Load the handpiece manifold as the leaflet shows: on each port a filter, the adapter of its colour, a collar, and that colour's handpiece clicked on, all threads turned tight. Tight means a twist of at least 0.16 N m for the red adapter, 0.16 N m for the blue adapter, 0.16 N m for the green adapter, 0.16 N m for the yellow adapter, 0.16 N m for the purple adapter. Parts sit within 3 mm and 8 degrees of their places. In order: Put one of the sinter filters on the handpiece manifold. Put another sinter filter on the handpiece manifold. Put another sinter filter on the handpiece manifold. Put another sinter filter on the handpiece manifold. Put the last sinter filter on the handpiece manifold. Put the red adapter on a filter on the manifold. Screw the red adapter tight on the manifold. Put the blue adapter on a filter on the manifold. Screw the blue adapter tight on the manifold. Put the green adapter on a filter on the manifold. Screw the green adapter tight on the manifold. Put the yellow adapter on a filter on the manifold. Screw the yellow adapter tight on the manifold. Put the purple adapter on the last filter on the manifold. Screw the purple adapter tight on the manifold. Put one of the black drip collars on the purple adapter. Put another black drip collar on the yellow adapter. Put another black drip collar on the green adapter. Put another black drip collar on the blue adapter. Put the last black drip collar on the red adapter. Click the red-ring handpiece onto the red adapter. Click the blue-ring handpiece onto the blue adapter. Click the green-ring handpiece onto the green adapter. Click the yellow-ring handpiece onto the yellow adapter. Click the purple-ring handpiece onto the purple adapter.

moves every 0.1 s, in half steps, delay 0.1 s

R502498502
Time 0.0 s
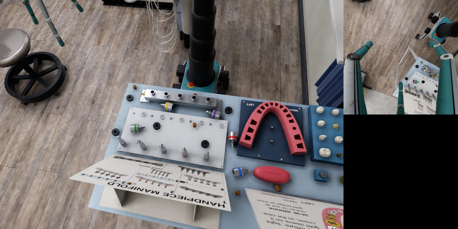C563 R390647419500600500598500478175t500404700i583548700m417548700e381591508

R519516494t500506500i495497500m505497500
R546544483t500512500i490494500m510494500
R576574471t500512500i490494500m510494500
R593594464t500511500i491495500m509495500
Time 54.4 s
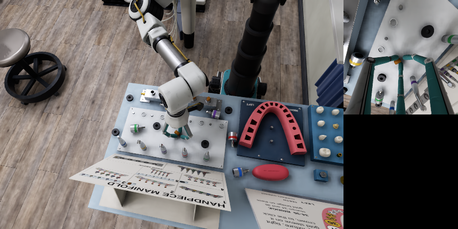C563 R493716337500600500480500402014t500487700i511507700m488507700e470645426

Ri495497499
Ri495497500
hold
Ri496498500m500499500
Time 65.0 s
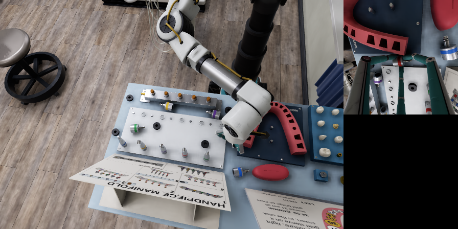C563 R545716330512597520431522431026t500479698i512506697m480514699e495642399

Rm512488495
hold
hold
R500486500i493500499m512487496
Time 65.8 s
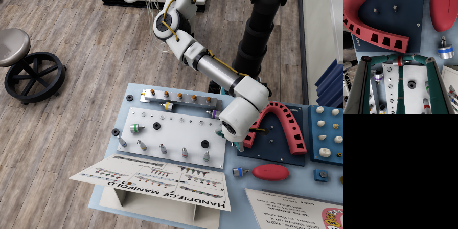C563 R544712331516597517436523427026t500479698i511507698m478513700e493641400

R454466578457444445500
R453470584448442443500
R454472586442442444500i495500498m514487494
R455474584437444447500e404478667
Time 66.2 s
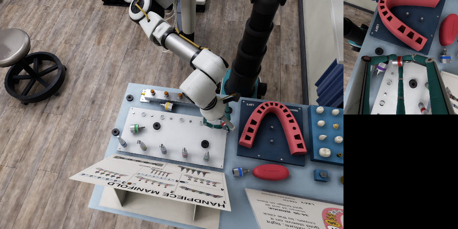C563 R537706343544590501471515406026t500479698i511507698m478513700e471643423

R455476584431446450500
R457476582426450453500
R457478582422456456500
R458478579421462458500
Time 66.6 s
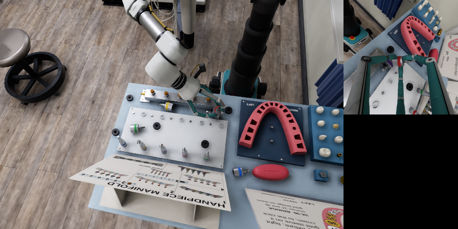C563 R531700357571569485502477403026t500479698i511507697m478512699e456639452

R460482577419466463500
R466498566427474469500i495501499
R475516552440482475500
R486520533462490485500
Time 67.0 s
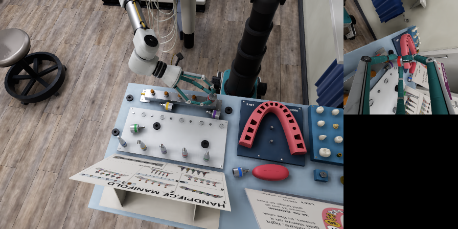C563 R525697369587542474509435425026t500479698i511507697m478512699e452635473

hold
hold
R504498501500498500500i496501499m515488494
hold
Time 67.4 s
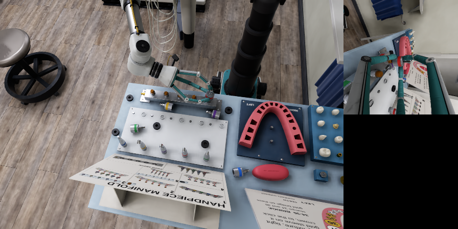C563 R523699372589535472508426433026t500479698i511507697m478512699e454638477

R502498502
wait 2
R503502504
R503506504
R503512504i497501500m515487494
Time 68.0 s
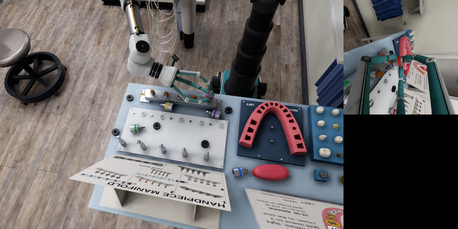C563 R523699372590535472508426433026t500479698i511507697m479513699e454638477

R502514502
R502516502
R502516502
R502516502
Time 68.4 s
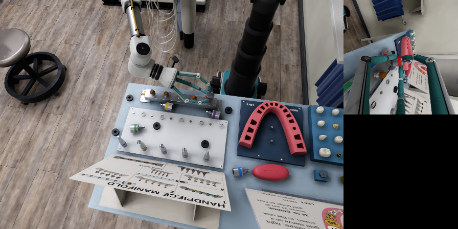C563 R523702372590534472508426433027t500479698i512507698m479513699e455640477

R502516502
hold
hold
R502498502
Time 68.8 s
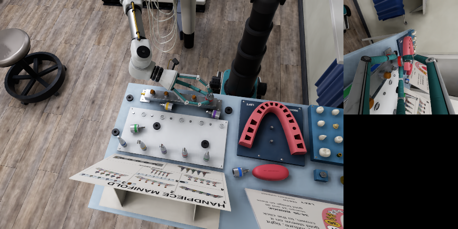C563 R523705372590535472508426433027t500479698i512507698m479513699e456642476

hold
hold
R502498502498500500500t500504499i498501500m507493498
Rt500500499i500500501m500500501
R502498502498498500500t500499500i501501500m499500500
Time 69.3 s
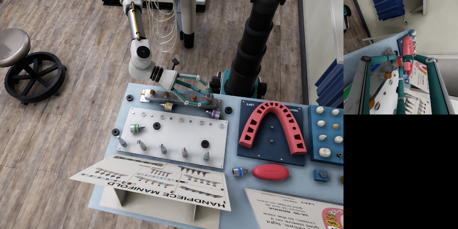C563 R523705372590535472508426433027t500479698i512507698m479513699e456642476

Rt500499500i502501500m499500500
Rt500498500i503502499m499500499
R502496502t500498500i503502500m498501499
R495488505t500494501i509505501m496502500
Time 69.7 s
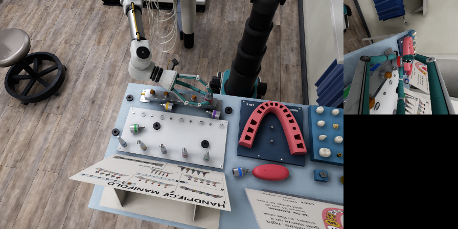C563 R523705372590534473509426434032t500476699i514508698m477514700e456642476

R487478507502502500500t500497501i506504501m499501500
R483456507t500500501i505503501m501499501
R485438505495498505500m504498500
R494436503470484526500m503498500
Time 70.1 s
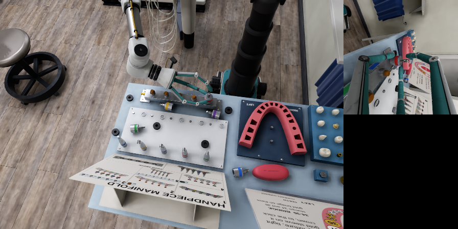C563 R521702373590534472508426433041t500473699i521513699m475515700e455640477

R504446499444468548500i501500500
R512460498426454561500
R513472495421446566500e483462495
R513480495422438568500
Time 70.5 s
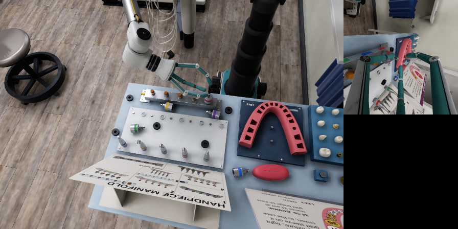C563 R520694373586545474529417452039t500474700i522513699m477513700e451631479

R513484495425432567500
R515486495431424566500
R515488495435420564500
R515490493441414562500
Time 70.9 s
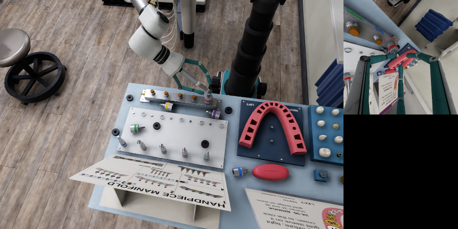C563 R521692373569569480572433519039t500474700i522513699m477513700e449628476

R515492495447412561500
R517494495455406560500
R517494495460402557500
R517494495466398556500
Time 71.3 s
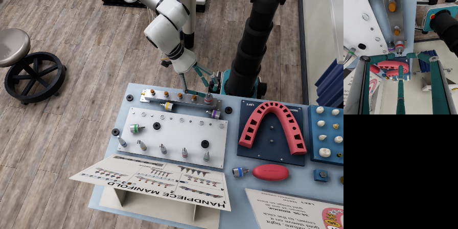C563 R522692372549586485563476574039t500474700i522513699m477513700e451633467

R517496495471396552500
R515498495479392551500
R517500495485390550500
R517502495493390548500
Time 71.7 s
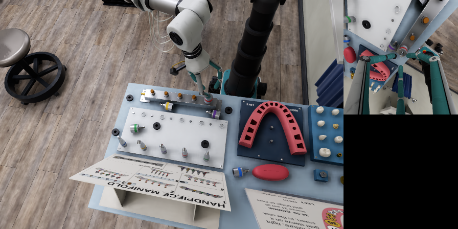C563 R523692371526596493508505600039t500474700i522513699m477513700e455637452

R517510495498394543500e517476407
R512528498502424530500e503464434
R506544499503458518500e496474470
R501538504
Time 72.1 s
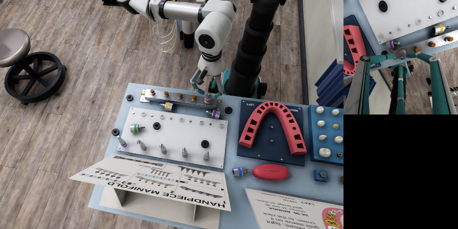C563 R524695370502600499446502584039t500474700i522513699m477513700e459635435

R503520504
hold
hold
hold
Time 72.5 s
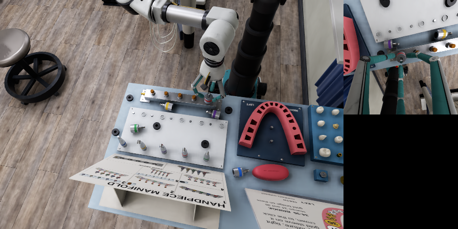C563 R523700370499600500441499581039t500474700i522513699m477513700e459635434

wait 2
R502506502
R502516502
R500522502
R502522502t500503500i498499500m503499500
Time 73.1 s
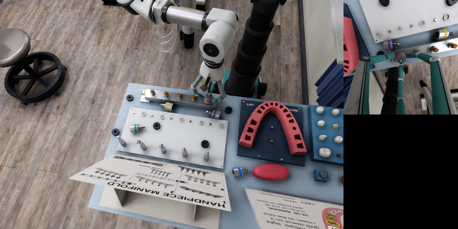C563 R523702370500600500441500581039t500474700i522513699m477513700e459635435

R502514502498502500500t500506500i496498500m504497500
Rm504497500
R502500502500502500500t500506500i496498500m504497500
Rt500506500i496498500m501500500
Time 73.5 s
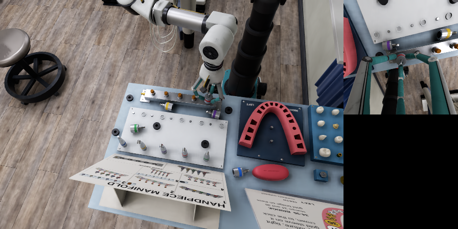C563 R523704370500600500442500581030t500479700i519511699m481511700e460636435

Rt500501500i500500501
Rt500506498i493496498m509495497
Rt500511496i486492495m516490494
Rt500512496i485491494m517490494
Rm515491495
R502498502500508500500i486492495
R502498502500548500500
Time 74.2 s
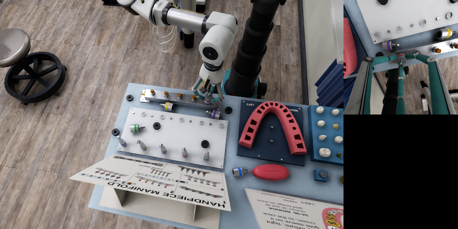C563 R523704370500600500442500582026t500483699i517510699m482511699e460637435

R500498502500594500500m515490495
R500498502500628500500
R500498502500640500500
R500498502500642500500t500512496i484493495
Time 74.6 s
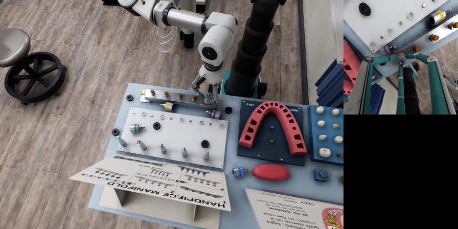C563 R523704370500600500474500597026t500482699i518510699m483511699e461639437

R500498502500642500500t500513495i482492493m517488493
R502498502500642500500t500515494i480491492m519487492
R502498502500642502500t500513496i482491494m517488494e510520508
R502498502500642502500t500511497i485492495m516490495e503508506
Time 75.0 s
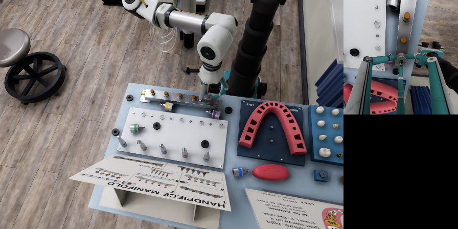C563 R523705370501600500565500576025t500483699i517510699m482510699e464645439

R502498502500640502500e496498503
R502498502500640500500t500513496i482491494m517489494e497500507
R503498504500642500500t500511497i484494495m514490495e497500507
R503498504500642500500i483494494e497502507
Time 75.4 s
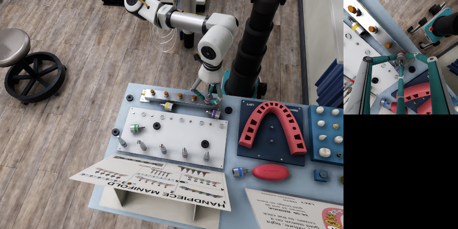C563 R523705371500600500600500500025t500482699i518510699m483510699e465646439

R502498502500642500500i484494495e497500505
R504498501500642500500t500512496i483492494m516489494e494494503
R504498501500642500500i484493494m515490494e499500504
R504498501500642500500e496496503
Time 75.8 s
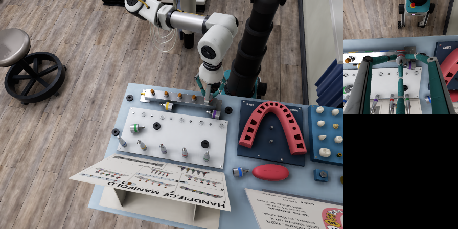C563 R523705371500600500565500424025t500482699i517510699m483510699e465647440

R504498501500642500500e499504506
R504498501500642500500m515490495e494494503
R504498501500642500500t500514496i482492494m517489494e501504506
R504498499500642500500t500512497i484493495m515490495e496496503
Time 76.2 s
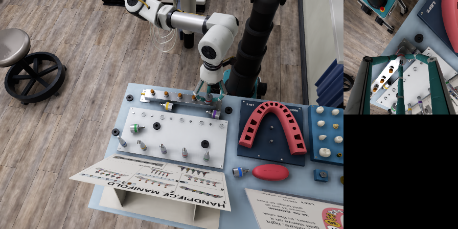C563 R523705371500600500483500401025t500482699i517510699m482510699e465647440

R504498499500642500500t500511497i485494495m514491495e499500504
R502498500500642500500e494494503
R502498500500642500500t500513496i483493494m517490494
R502498500498642500500t500514495i481491493m519488493
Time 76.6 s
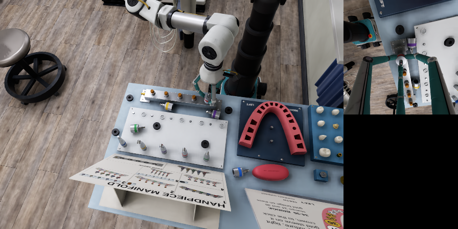C563 R524705371500600500420500440026t500482699i517510699m482510699e465647439

R502498500498636500500t500511497i485493495m515491495e523536514
R502498502500602500500t500504499i495498499m505497499
R502496502500558500500t500499500i501500500m499500500
R502494502500512502500t500498500i501501500m499501500
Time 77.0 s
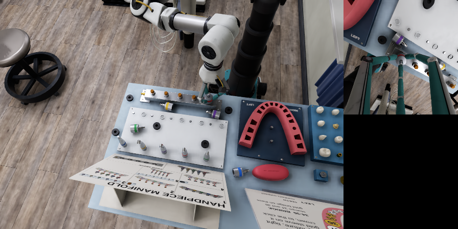C563 R524705371500600500404500526026t500482699i517510699m482510699e469653441

R502490502500474502500t500498500i501501500m498501500
R502486502500430502500t500498500i502501500m498501500
R502486502500392500500t500498500i502501500
R503490504500370500500t500497500
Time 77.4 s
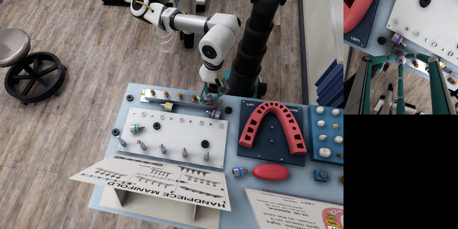C563 R523704371500600500403500525031t500479699i519511699m480511700e468652440

R503494504500364500500
R503496504500362500500e468452494
R501498504500362500500t500499500
R500498502500362500500
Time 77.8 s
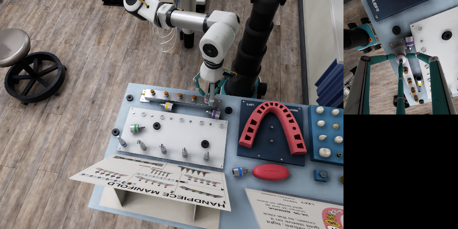C563 R523703371500600500413499450035t500476699i521512699m479512700e464644438

R500498502502362500500
R500496502502360500500
R500498502500360500500
R500498502500362500500
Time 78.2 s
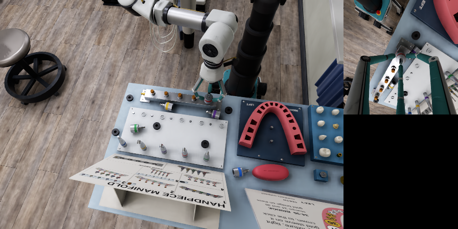C563 R523703371500600500480500402035t500476699i521512699m479512700e460638436

R502498502500362500500
R502496500500362500500
R502498500500360500500
R500498500500360500500e486466492
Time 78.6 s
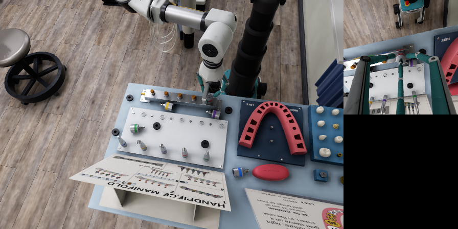C563 R523703371500600500560500420035t500476699i521512699m479512700e458633435

R502498500500362500500
R502498500500362502500
R504498499500362500500
R502498502500360500500
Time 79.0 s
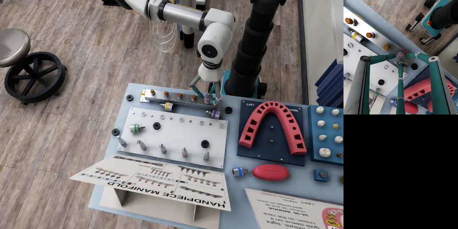C563 R523703371500600500600500503035t500476699i521512699m479512700e456628433

R502496500500362500500
R504498501500362500500
R504496499498362500500e495472493
R504498501498360500500
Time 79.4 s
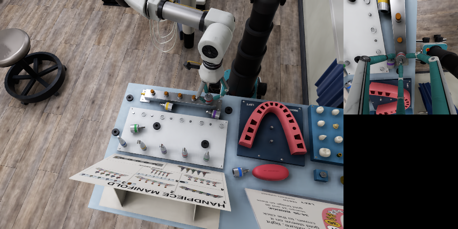C563 R523703370500600500563500577035t500476699i521512699m479512700e455624431

R504496501498360500500
R504498501500360502500
R504498501500366502500t500502500i498499500m503498500
R504504501500390500500t500504500i496498500m505497500
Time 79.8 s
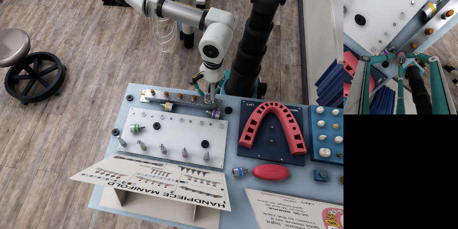C563 R523703370500600500483500599035t500476699i521512699m479512700e455620430

R503510504500420500500t500504500
R502510502500454500500t500504500i500500501m501500499
Rt500504500i501500500m501501499
Rt500505500
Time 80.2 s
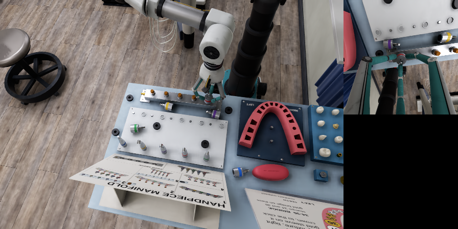C563 R523704371500600500434500575029t500480699i519511700m481510700e455618429

R502498502t500502500i495497499m505498499
Rt500505498i489494497m511493497
Ri489494497m512493497
Rt500508497i488494496m513493496
Rt500510497i486493495m515492495
Ri485493495m516491495
Rt500510497
hold
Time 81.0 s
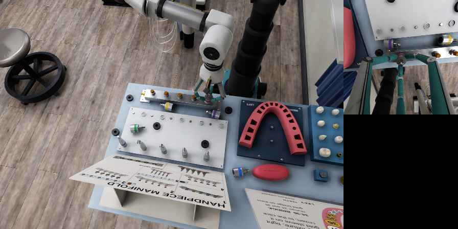C563 R523704370500600500432500573026t500482699i518510699m482510699e455618429

Rm515491495
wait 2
R502498502500546500500
R500498502500592500500
R500498502500624500500
R500498502500632500500e498514513
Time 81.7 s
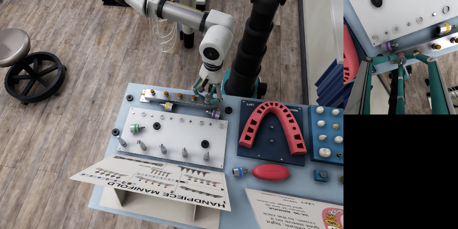C563 R523704370500600500460500591026t500482699i518510699m482510699e455620429

R500498502500634500500
R500498502500636500500i484495495m514490495
R500498502500636500500
R502498502500634500500
